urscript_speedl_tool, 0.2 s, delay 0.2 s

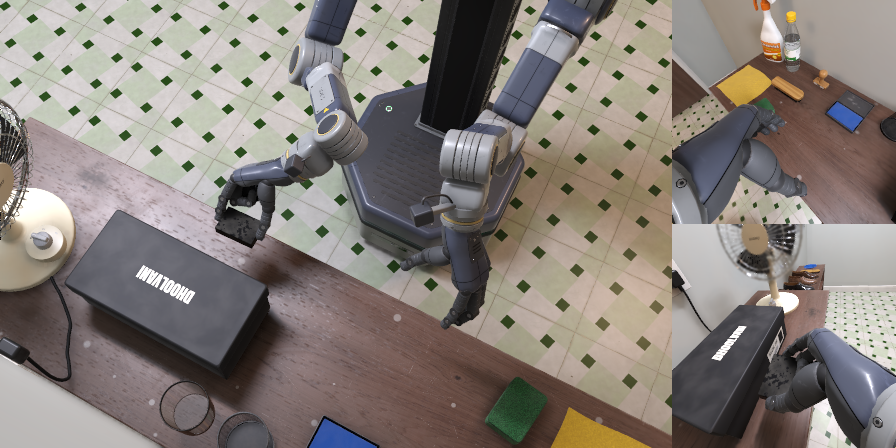R -172 1114 506, -33 71 -62, -89 -1 46, 44, tips 13 7 126, 15 87 128, 6 45 63, -10 43 56, -22 42 51. L 134 1028 349, -46 88 -13, -59 -19 79, 90, tips 15 6 124, 21 -99 126, 4 -99 126, -12 -100 122, -28 -99 105. Camera 2043, -1 91 41, 100 1 0

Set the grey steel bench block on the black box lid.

speedl(in_tool([0.154, 0.101, 0.142, 0.13, -0.03, -0.13]), a=5) # right
rq_move(177) # right
set_thumb([0.000, 0.000, 0.000]) # right
set_index([0.000, 0.000, 0.000]) # right
set_middle([0.000, 0.000, 0.000]) # right
set_ring([0.000, 0.000, 0.000]) # right
set_little([0.000, 0.000, 0.000]) # right
speedl(in_tool([0.000, 0.000, 0.000, 0.00, 0.00, 0.00]), a=5) # left
rq_move(17) # left
set_thumb([0.000, 0.000, 0.000]) # left
set_index([0.000, 0.000, 0.000]) # left
set_middle([0.000, 0.000, 0.000]) # left
set_ring([0.000, 0.000, 0.000]) # left
set_little([0.000, 0.000, 0.000]) # left
